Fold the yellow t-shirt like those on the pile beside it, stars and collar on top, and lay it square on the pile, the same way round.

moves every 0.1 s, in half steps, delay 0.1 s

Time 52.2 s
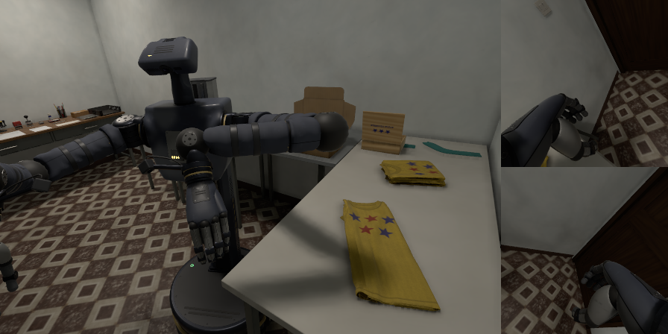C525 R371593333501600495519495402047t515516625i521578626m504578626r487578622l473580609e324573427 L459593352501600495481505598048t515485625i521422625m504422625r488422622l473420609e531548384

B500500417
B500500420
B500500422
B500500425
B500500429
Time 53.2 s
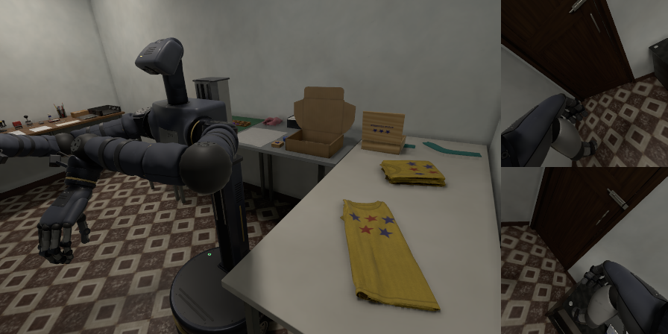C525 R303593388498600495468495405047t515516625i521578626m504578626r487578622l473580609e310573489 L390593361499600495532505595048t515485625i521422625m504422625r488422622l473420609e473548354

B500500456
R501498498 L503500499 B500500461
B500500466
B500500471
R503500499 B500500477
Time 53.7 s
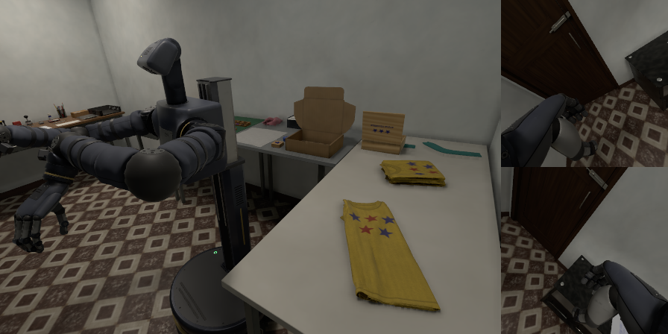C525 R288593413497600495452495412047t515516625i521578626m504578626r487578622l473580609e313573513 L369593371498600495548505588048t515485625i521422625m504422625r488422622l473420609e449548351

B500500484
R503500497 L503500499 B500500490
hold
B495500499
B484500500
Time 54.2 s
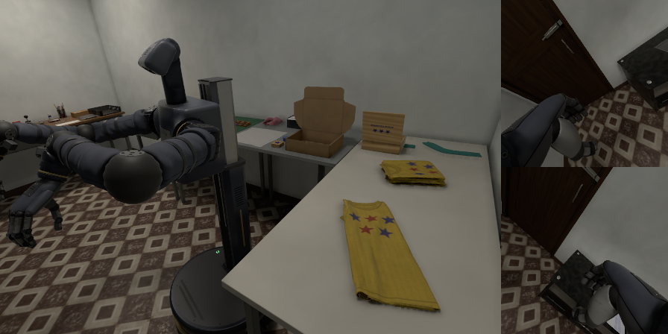C525 R286593419497600496449495414047t515516625i521578626m504578626r487578622l473580609e314573517 L364593375498600496552505586048t515485625i521422625m504422625r488422622l473420609e445548351

B472500500
L507494505 B460500500
B451500500
R504496502500500500500 B443500500
B438500499
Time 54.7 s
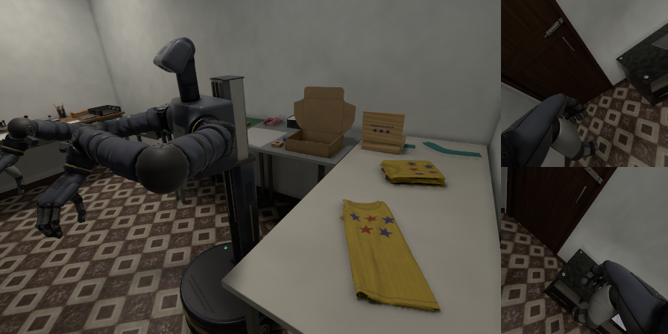C525 R302593430497600496448495414047t515516625i521578626m504578626r487578622l473580609e332573529 L380593385498600496552505586048t515485625i521422625m504422625r488422622l473420609e463548363

B434500499
R501498503 B433500499
B435500499
B440500499
B446500500
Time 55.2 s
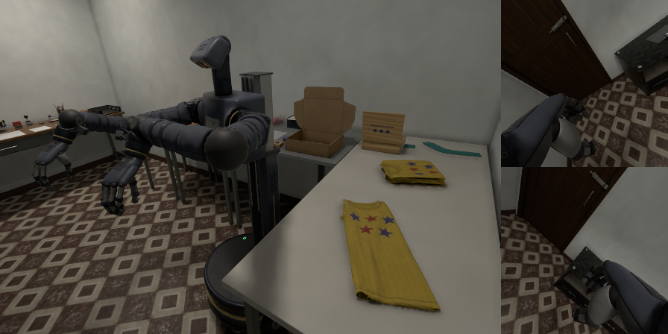C525 R330593450497600496448495415047t515516625i521578626m504578626r487578622l473580609e361573549 L409593405497600495552505585048t515485625i521422625m504422625r488422622l473420609e491548382

B454500500
B464500500
B476500500
B488500500
B497500502
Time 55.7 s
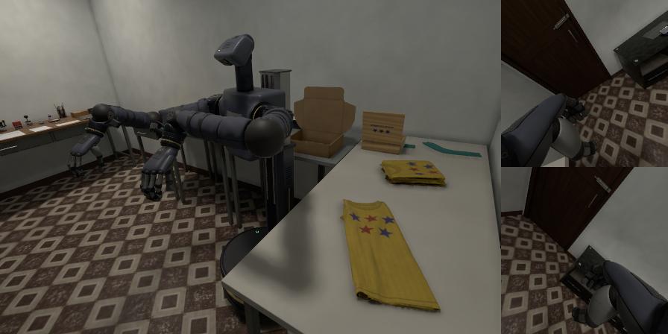C525 R347592461497600496448495415047t515516625i521578626m504578626r487578622l473580609e374573558 L425593416497600495552505585048t515485625i521422625m504422625r488422622l473420609e504548391

B501500508
B501500516
B500500524
R505498498 L504498500 B500500531
B500500538
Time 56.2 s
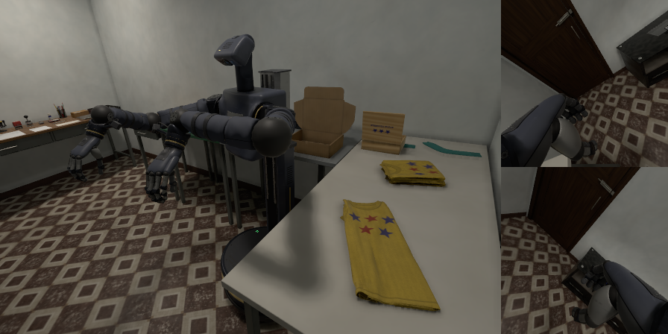C525 R350593453498600496453495412047t515516625i521578626m504578626r487578622l473580609e373573550 L431593412498600495547505588048t515485625i521422625m504422625r488422622l473420609e513548392

L501500498 B500500545
B500500551
R503498499 B500500557
B500500562
L503500499 B500500567
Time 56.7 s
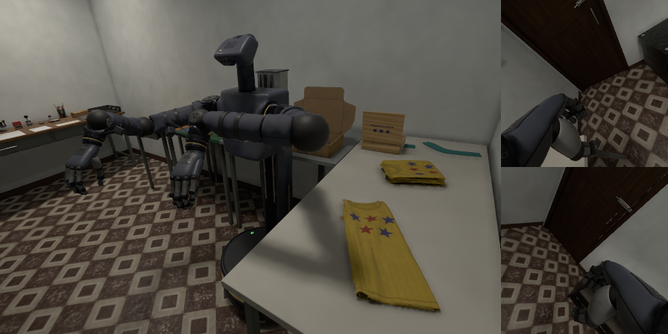C525 R367593426498600495470495405047t515516625i521578626m504578626r487578622l473580609e371573524 L453593401499600495531505595048t515485625i521422625m504422625r488422622l473420609e540548397

L503500499500498500500 B500500572
B500500576
B500500579
B500500581
R502500501 B500500583
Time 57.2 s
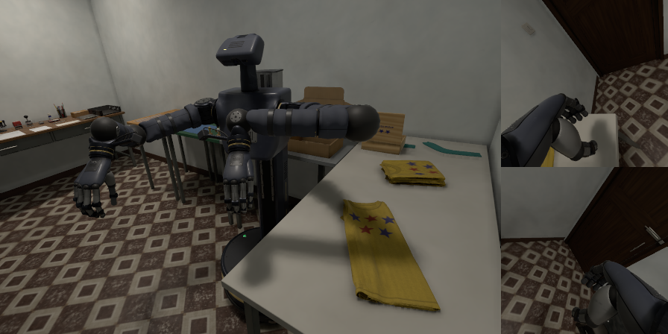C525 R400593393500600495497495400047t515516625i521578626m504578626r487578622l473580609e378573488 L491593392500600495502505600048t515485625i521422625m504422625r488422622l473420609e575548413

B500500585
B500500586
B500500586
B500500586
R500498500 B500500584
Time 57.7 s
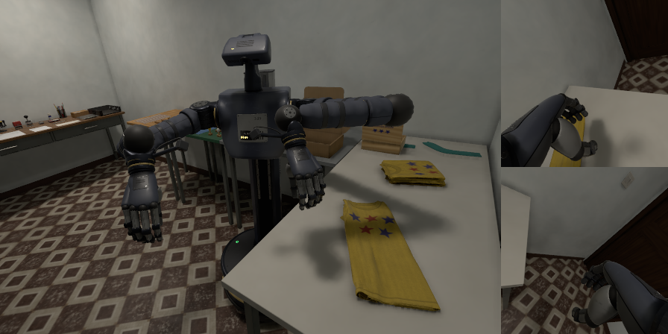C525 R442593370501600495525495403047t515516625i521578626m504578626r487578622l473580609e392573458 L529593394501600495474505597048t515485625i521422625m504422625r488422622l473420609e602548435

B500500582
B500500579
B500500576
B500500572
B500500568
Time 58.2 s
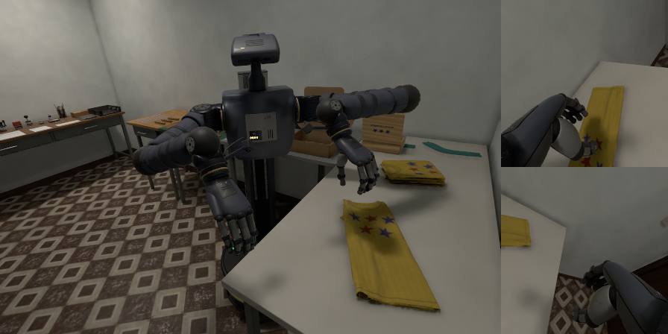C525 R492593359502600496553495415047t515516625i521578626m504578626r487578622l473580609e418573428 L568593408503600496447505585048t515485625i521422625m504422625r488422622l473420609e625548468

R497500501 B500500562
B500500557
B500500551
L498500499 B500500545
L498500499 B500500537
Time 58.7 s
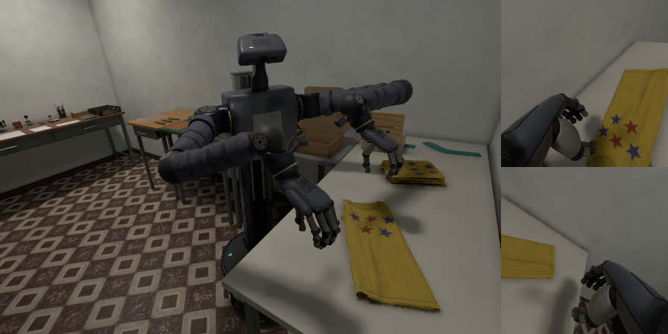C525 R533593361503600496572495430047t515516625i521578626m504578626r487578622l473580609e446573410 L595593428504600497428505569048t515485625i521422625m504422625r488422622l473420609e637548502

R498500499 B500500530
R496500498 B500500523
B500500516
R496500500 L496500498500502500500e499492502 B500500509
hold
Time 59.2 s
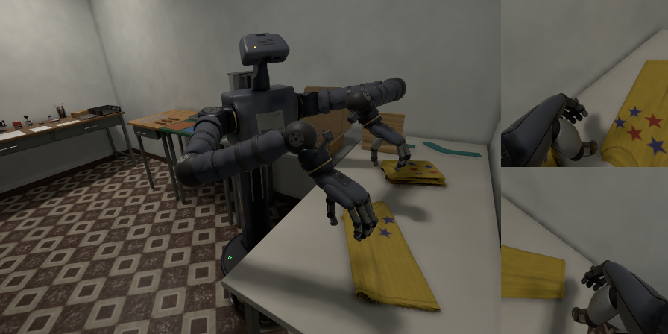C525 R548593365504600497578495437047t515516625i521578626m504578626r487578622l473580609e456573406 L603593436504600497422505562048t515485625i521422625m504422625r488422622l473420609e638548512

hold
hold
hold
hold
Li500499501
Lt500506501i499492502m500511495r500506498l500501500
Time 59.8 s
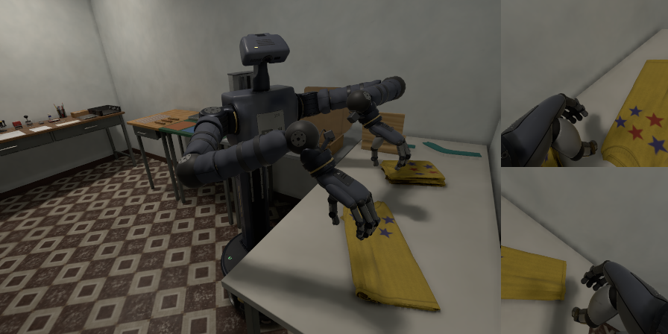C525 R548593365504600497578495437047t515516625i521578626m504578626r487578622l473580609e455573406 L603593437504600497422505563048t515485625i521422625m504422625r488422622l473420609e638547512

Lt500516501i497484501m501526480r500523487l502516497
Lt500523499i495477498m502532460r501534468l506536482
Lt500521497i495482497m502520461r502529454l506539460
Li497489497m501507472r501515463l502523456
hold
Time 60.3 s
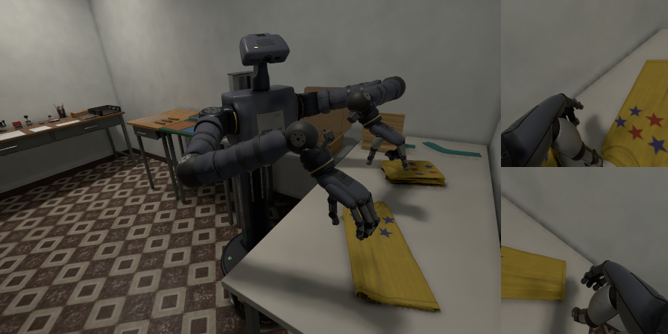C525 R548593365504600497578495437047t515516625i521578626m504578626r487578622l473580609e455573406 L603593436504600497422505563068t515509624i516397625m506456583r489459581l478461580e638547512

Lm500501494r501500494l501499491
Lr501500498l501500498
Ri500501500 Lr501500498l501500498
Rt500495501i499507501m500492496r500496499 Lr500500498l500500498
Rt500486501i497516501m500475482r501479490l502488499 Lr500500498
Rt501478499i496522499m501470466r502464470l505469488 Lr500500498l500499499
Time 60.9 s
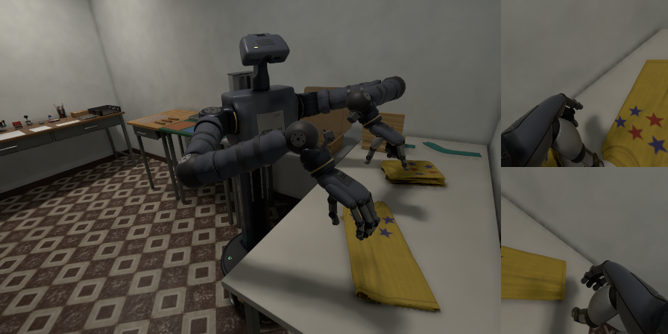C525 R548593365504600497578495437050t515513625i520582626m504573623r487576621l473579609e455573406 L603593436504600497422505563070t515512623i515397625m506457574r490460568l479462560e638547512

Rt501478497i496520497m502477456r502468455l506461466
Rm502489471r502484460l504474455 Lr500499499
Rm501497485l501491466
Rm500500495l500500484
Rr500500495l500501495
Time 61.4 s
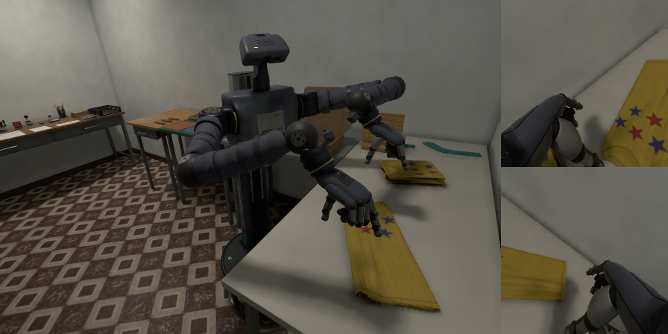C525 R548593365504600497578495437071t516489623i516605624m506543577r490540571l478539563e455573406 L603593436504600497422505563070t515512623i515397625m506457574r490460566l479461559e638547512

Rr500501496
Rm500500499
hold
hold
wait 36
R501504509501504498500t499503501i499496501 L501504492500506500500t500495501i500502500
